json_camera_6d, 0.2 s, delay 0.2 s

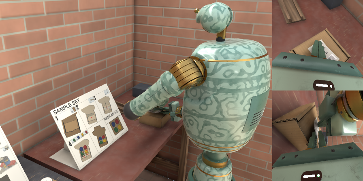R 155 121 1598, -76 -2 65, -20 -95 -25, 9. L 91 107 1635, -20 31 93, 97 -9 24, 0. Base. Camera 784, 1 -93 -37
{"right": {"position": [0.155, 0.121, 1.598], "rotation": [-0.622, 0.321, -0.714, -0.198, -0.947, -0.254], "gripper": 0.009}, "left": {"position": [0.091, 0.107, 1.635], "rotation": [-0.162, -0.945, 0.283, 0.965, -0.093, 0.244], "gripper": 0.000}, "base": [0.000, 0.000, 0.000]}

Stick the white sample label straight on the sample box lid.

{"right": {"position": [0.168, 0.120, 1.593], "rotation": [-0.622, 0.323, -0.713, -0.198, -0.946, -0.255], "gripper": 0.009}, "left": {"position": [0.091, 0.109, 1.636], "rotation": [-0.164, -0.944, 0.286, 0.965, -0.093, 0.244], "gripper": 0.005}, "base": [0.000, 0.000, 0.000]}
